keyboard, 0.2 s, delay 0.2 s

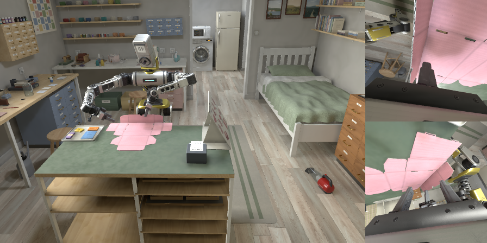R -556 781 1755, 64 63 45, -50 -10 86, 68. L -315 807 1861, -40 92 1, -3 0 -100, 0. Base. Camera 1704, -1 42 91, 100 3 0

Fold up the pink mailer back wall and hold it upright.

R> a1 r5 s3 i5 e5 l3 x7 L> d1 f13 s1 l8
